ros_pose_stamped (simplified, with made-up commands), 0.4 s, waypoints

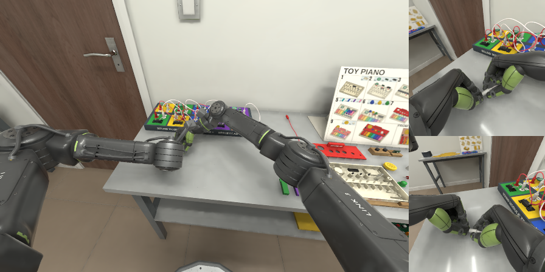R 496 146 14, -58 25 -77, 43 90 -4, 0, tips 15 36 124, 16 58 126, 6 43 73, -9 41 65, -21 39 59. L 468 159 15, 36 -21 -91, -50 -87 1, 0, tips 15 -38 125, 18 -50 125, 6 -44 73, -10 -40 65, -21 -40 59. Base. Head 6 42. Camera 104 10 465, 74 7 -67, 10 -100 0
right_pose: {position: {x: 0.4956, y: 0.1460, z: 0.0141}, orientation: {x: -0.217, y: -0.916, z: -0.056, w: 0.332}}
right_gripper: {position: 0.0000}
right_thumb: {thumb_x: 0.0150, thumb_y: 0.0365, thumb_z: 0.1242}
right_index: {index_x: 0.0158, index_y: 0.0579, index_z: 0.1255}
right_middle: {middle_x: 0.0064, middle_y: 0.0435, middle_z: 0.0728}
right_ring: {ring_x: -0.0095, ring_y: 0.0406, ring_z: 0.0646}
right_little: {little_x: -0.0212, little_y: 0.0387, little_z: 0.0587}
left_pose: {position: {x: 0.4680, y: 0.1591, z: 0.0153}, orientation: {x: 0.945, y: -0.250, z: 0.205, w: 0.057}}
left_gripper: {position: 0.0000}
left_thumb: {thumb_x: 0.0147, thumb_y: -0.0383, thumb_z: 0.1247}
left_index: {index_x: 0.0175, index_y: -0.0496, index_z: 0.1251}
left_middle: {middle_x: 0.0064, middle_y: -0.0437, middle_z: 0.0729}
left_ring: {ring_x: -0.0097, ring_y: -0.0402, ring_z: 0.0651}
left_little: {little_x: -0.0212, little_y: -0.0396, little_z: 0.0590}
base: {forward: 0.0000, left: 0.0000, turn_left: 0.000}
head: {pan: 0.100, tilt: 0.733}

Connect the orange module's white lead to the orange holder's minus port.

right_pose: {position: {x: 0.4954, y: 0.1458, z: 0.0138}, orientation: {x: -0.217, y: -0.916, z: -0.055, w: 0.333}}
right_gripper: {position: 0.0004}
right_thumb: {thumb_x: 0.0167, thumb_y: 0.0511, thumb_z: 0.1200}
right_index: {index_x: 0.0188, index_y: 0.0427, index_z: 0.1204}
right_middle: {middle_x: 0.0064, middle_y: 0.0435, middle_z: 0.0686}
right_ring: {ring_x: -0.0104, ring_y: 0.0406, ring_z: 0.0604}
right_little: {little_x: -0.0207, little_y: 0.0391, little_z: 0.0547}
left_pose: {position: {x: 0.4669, y: 0.1597, z: 0.0139}, orientation: {x: 0.945, y: -0.249, z: 0.203, w: 0.056}}
left_thumb: {thumb_x: 0.0147, thumb_y: -0.0432, thumb_z: 0.1226}
left_index: {index_x: 0.0175, index_y: -0.0496, index_z: 0.1240}
left_middle: {middle_x: 0.0063, middle_y: -0.0437, middle_z: 0.0728}
left_ring: {ring_x: -0.0098, ring_y: -0.0403, ring_z: 0.0649}
left_little: {little_x: -0.0210, little_y: -0.0396, little_z: 0.0582}
base: {forward: 0.0002, left: -0.0002, turn_left: 0.000}
